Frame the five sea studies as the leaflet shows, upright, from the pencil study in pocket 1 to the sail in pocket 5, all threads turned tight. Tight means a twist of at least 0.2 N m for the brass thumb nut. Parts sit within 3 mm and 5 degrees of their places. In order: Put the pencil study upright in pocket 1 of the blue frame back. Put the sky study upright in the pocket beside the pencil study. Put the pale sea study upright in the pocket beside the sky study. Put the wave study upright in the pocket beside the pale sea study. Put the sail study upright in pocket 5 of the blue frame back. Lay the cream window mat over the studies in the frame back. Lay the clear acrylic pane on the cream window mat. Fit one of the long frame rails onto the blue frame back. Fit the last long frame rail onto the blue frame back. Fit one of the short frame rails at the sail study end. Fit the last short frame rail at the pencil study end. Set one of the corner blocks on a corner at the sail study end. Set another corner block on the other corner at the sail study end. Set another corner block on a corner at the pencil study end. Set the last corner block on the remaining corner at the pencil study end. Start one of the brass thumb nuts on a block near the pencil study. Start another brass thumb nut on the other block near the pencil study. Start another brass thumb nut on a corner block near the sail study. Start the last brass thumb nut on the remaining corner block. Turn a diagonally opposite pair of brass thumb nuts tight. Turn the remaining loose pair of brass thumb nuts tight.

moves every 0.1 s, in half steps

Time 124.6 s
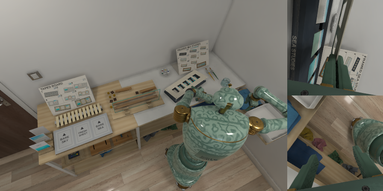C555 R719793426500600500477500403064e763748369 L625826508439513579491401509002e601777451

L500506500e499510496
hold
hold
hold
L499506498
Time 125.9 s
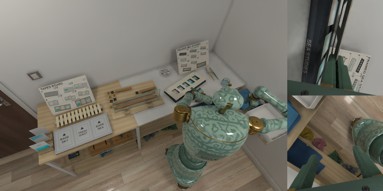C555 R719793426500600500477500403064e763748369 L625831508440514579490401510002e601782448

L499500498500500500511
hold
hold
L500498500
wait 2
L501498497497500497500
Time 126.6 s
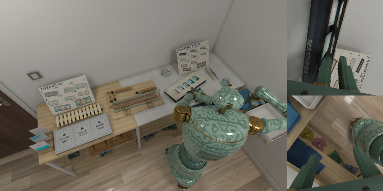C555 R719793426500600500477500403064e763748369 L625832508440514578490401510013e601782448

L502500495488500491500
L502502495485498488500
L502504495483498489500
L504506494483500487500
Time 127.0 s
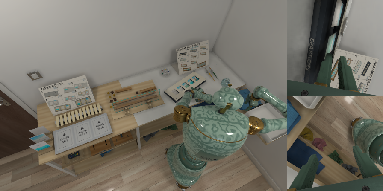C555 R719793426500600500477500403064e763748369 L626832507440523577484403517013e599780450

L504506494483500487500
L504508492485500486500
L502510493483498487500
L504508494486498490500
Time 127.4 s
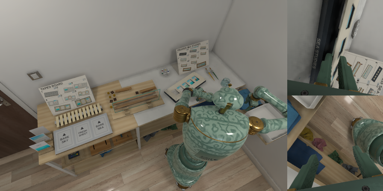C555 R719793426500600500477500403064e763748369 L627834506443538573476408529013e596777453

L504504494492500494500
L504504494
L504502494
L504502492
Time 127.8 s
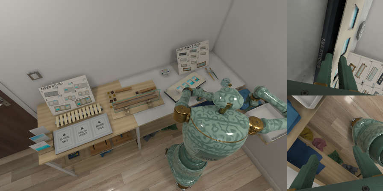C555 R719793426500600500477500403064e763748369 L628835505444544570472410534013e595777453

L504502492
L504502492
L506498494
L507490491
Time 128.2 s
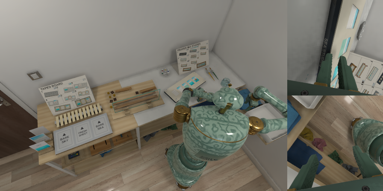C555 R719793426500600500477500403064e763748369 L629836503444544570472410534013e596778453

L510482486
L510470486
L509458488e498472511
L504452492
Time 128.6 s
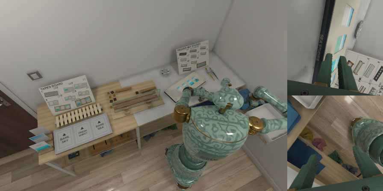C555 R719793426500600500477500403064e763749369 L631830500445544571472410534013e596774454

L502452495
L503462497
L501480497
hold
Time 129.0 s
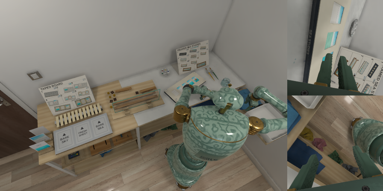C555 R719793426500600500477500403064e763749369 L632823500445544571472410534013e595769456

hold
L477490500492502496513
L453478500484506491500
L427464498474506488500
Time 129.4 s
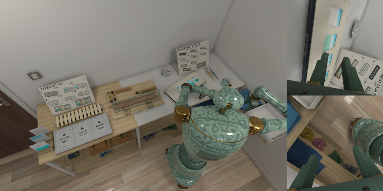C555 R720793426500600500477500403064e763749369 L627821500447549569470413539026e589766459

L413456493469506485500
L406450487469506483500
L406450480469506483500
L402448475469504483500
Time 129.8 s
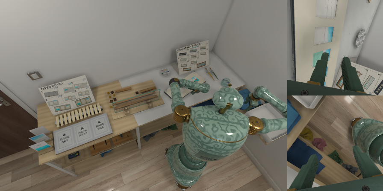C555 R719793426500600500477500403064e763749369 L609811497457569559464428559026e562757464

L401448473469504485500e365470478
L401450471471504485500e375480466
L401454471474502486500e380482455
L399456472476502487500e388484446
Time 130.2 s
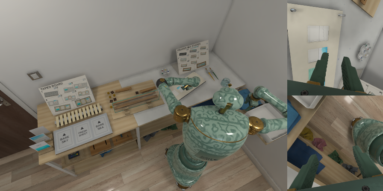C555 R719793426500600500477500403064e763748369 L589801492468584544459446573026e534752457

L399460472476502487500
L397462473477502489500
L395466473479502488500
L391468475481502490500
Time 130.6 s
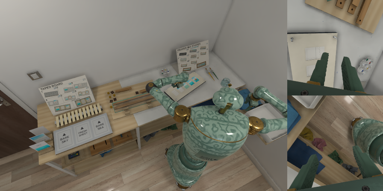C555 R719793426500600500477500403064e763749369 L568793486477592531456462581026e513750443

L391472475482502491500
L394474476482502491500
L394476476484504491500
L391478475485504493500
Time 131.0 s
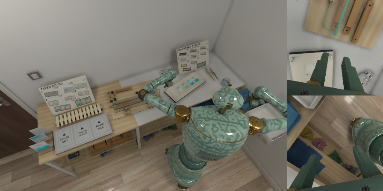C555 R719793426500600500477500403064e763749369 L545788482484597520456475586026e499748425

L392482470485504493500
L394484470487504494500
L393486468489504493500
L394490463489504493500
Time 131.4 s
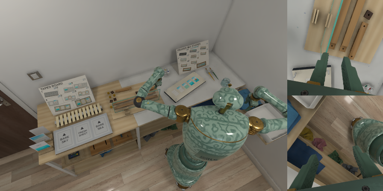C555 R719793426500600500477500403064e763749369 L522784476491599511458486590026e492748409

L395494461489506493500
L395498456491506493500
L399502453491506493500
L401506448492506494500
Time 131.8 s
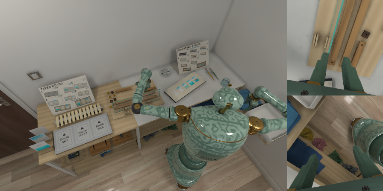C555 R719793426500600500477500403064e763749369 L500784467497600505461494592026e489747395

L410510449492508494500e496504453
L432516458494506496500e498508469
L459518474
L481514488498502501500
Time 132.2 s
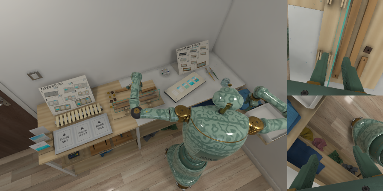C555 R719793426500600500477500403064e763748369 L486787459501600501465499594026e489748387

hold
hold
L500498500
L500502500
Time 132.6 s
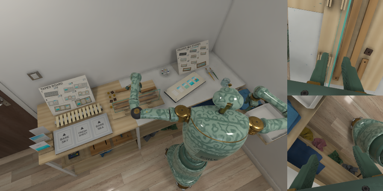C555 R719793426500600500477500403064e763748369 L485788458500600500466500594026e488748387

L497516503500498500500
L496534506
L496538506500498500500
L497534503
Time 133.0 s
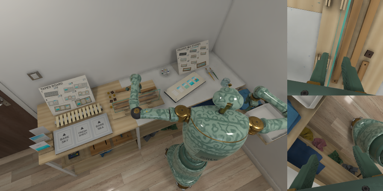C555 R719793426500600500477500403064e763748369 L484793459500600500465500594026e488749387

L498530501
L500528500
L502526499
L502522499
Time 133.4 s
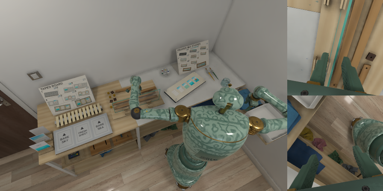C555 R719793426500600500477500403064e763748369 L484799460500600500465500594026e488749387

L499514498
hold
hold
L500498500500500500474
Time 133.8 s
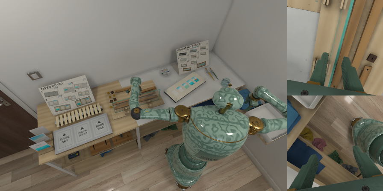C555 R719793426500600500477500403064e763748369 L484801459500600500465500594026e488749387

hold
hold
hold
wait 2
L500478500
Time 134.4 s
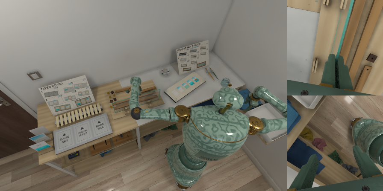C555 R719793426500600500477500403064e763748369 L484801459500600500465500594003e488749387

L502456499
L509444507503500501500
L521444518505500502500e500500519
L546448539510500503500
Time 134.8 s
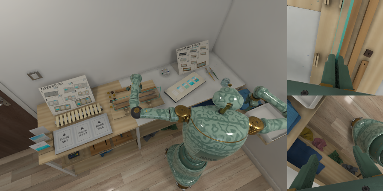C555 R719793426500600500477500403064e763748369 L486792461499600501465499593003e489748389

L567454559515500505500
L582460564517500507500
L588460562517500507500
L592462561517500507500
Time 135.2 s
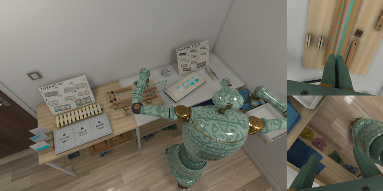C555 R719793426500600500477500403064e763749369 L502783474494599512464487592003e490748398

L595468558517500507500
L597472553518498509500
L598476548519498510500
L600482548519496510500
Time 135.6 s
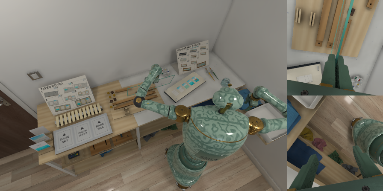C555 R719793426500600500477500403064e763749369 L522777485487596524464473589003e493747412

L603488546519496510500e535488581
L604494542517494513500e541486579
L603498540520494514500e548492581
L603508538522494514500
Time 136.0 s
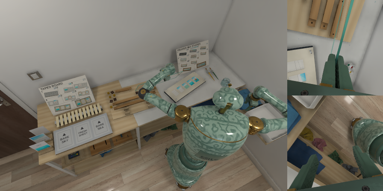C555 R719793426500600500477500403064e763748369 L544776494476590535463458583003e502745430

L603516538522494515500
L602522536524492515500
L599528535525494517500
L597534534527494516500
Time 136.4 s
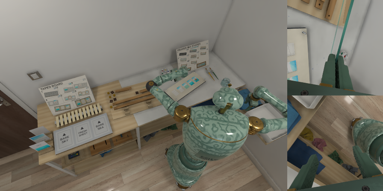C555 R719793426500600500477500403064e763749369 L565781502463580548464440571003e518745447

L594540532527494516500
L592546531529496517500
L591550529530498519500
L590554526530498519500
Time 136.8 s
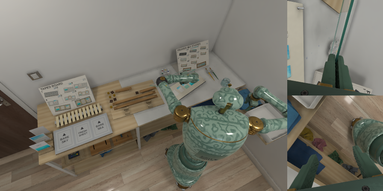C555 R719793426500600500477500403064e763749369 L584791509452563561470423556003e540748459

L589554524532500518500
L590558519532500518500
L588558515532500518500e628540508
L590556508534500518500e632546496
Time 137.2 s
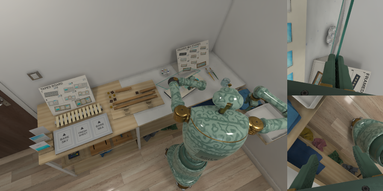C555 R719793426500600500477500403064e763749369 L603804513444541572480409536003e566756464

L589554500534500518500
L581552490529498515500
L571546485524496513500
L546540486515496507500
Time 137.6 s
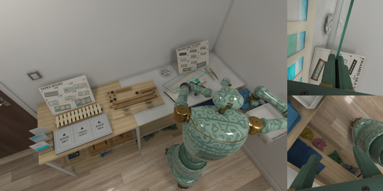C555 R719793426500600500477500403064e763749369 L621814512439518578489402515003e592769458

L522536490508498504500
L505522496
hold
L496498501
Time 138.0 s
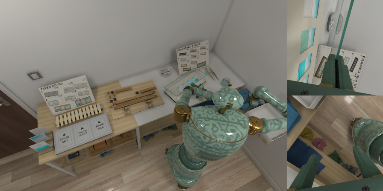C555 R719793426500600500477500403064e763749369 L624819511439516578490401512003e597774454

hold
L498498501503498503500
hold
hold
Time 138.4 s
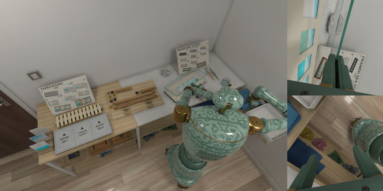C555 R719793426500600500477500403064e763749369 L624820511438515577491401511003e597774454

L504506488503502503500
L508516480506502504500
L510520480
L506514487
